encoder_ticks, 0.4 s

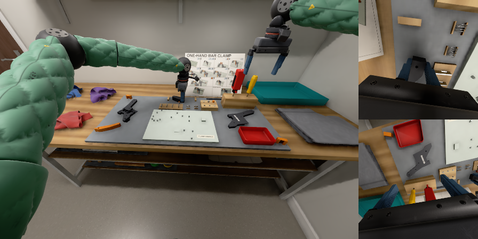R joints 125 56 -104 107 -68 98 -130, 701 -318 269, 0 0 -100, 0 100 0, 110. L joints 109 22 -114 85 -71 75 -40, 866 18 37, 0 0 -100, -99 12 0, 34. Torso joints 485. Base. Head 3 38. Camera 148 2 435, 78 4 -63, 5 -100 0
3467,2687,862,3266,1275,3168,571,110,3289,2294,747,3017,1241,2899,1596,34,485,0,0,2048,2084,2486

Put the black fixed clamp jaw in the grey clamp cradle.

3468,2687,862,3266,1276,3169,571,110,3306,2306,756,3034,1248,2915,1567,22,484,0,0,2048,2084,2486
